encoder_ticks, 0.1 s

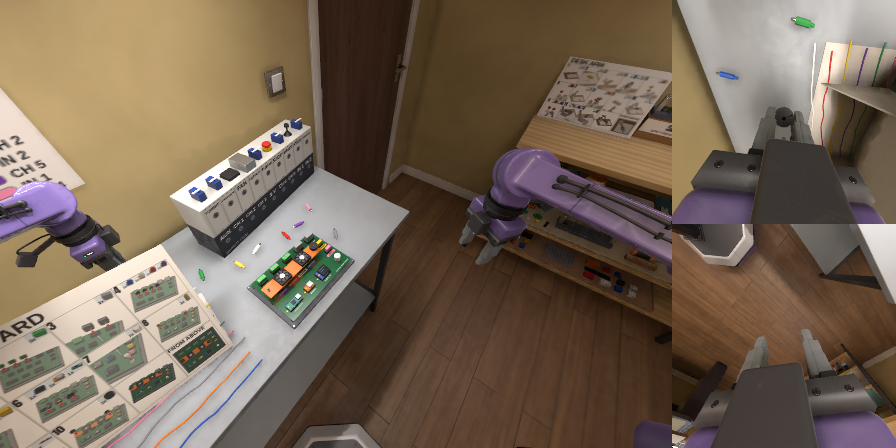R joints 107 71 76 109 -48 -110 -33, 474 -333 1071, 0 0 -100, 97 26 0, 49. L joints 134 65 25 82 -40 -83 -30, 502 500 1005, -1 -7 -100, -82 -57 5, 25. Torso joints 829. Base. Camera 130 -4 1544, 68 -3 -74, -5 -100 0
3267,2856,2915,3283,1499,794,1677,49,3573,2787,2330,2982,1589,1099,1712,25,829,0,0,2048

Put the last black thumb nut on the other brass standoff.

3267,2856,2915,3283,1500,794,1677,49,3581,2681,2306,2966,1671,1105,1955,0,829,0,0,2048
